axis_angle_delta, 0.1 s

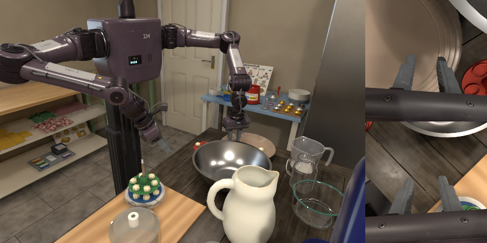R 438 -121 154, 26 46 -85, 87 -50 0, 35. L 495 248 56, 0 0 -100, -52 -86 0, 30. Base. Camera 1023 -602 618, -65 63 -43, 70 72 0

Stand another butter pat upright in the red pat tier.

right position: 0.0 0.0 0.0
left position: 3.7 3.7 -0.1; rotation: 0.04 -0.03 1.00 6.5
base: 0.0 0.0 0.0
